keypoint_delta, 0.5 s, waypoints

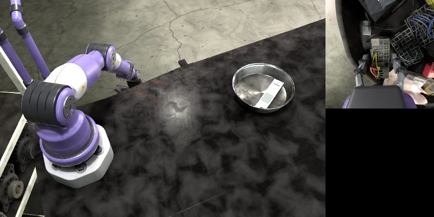R -109 925 649, 15 99 -5, -41 1 -91, 54. Camera 1545, -4 81 59, 100 6 0

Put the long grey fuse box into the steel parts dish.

R499501500491499480511499523
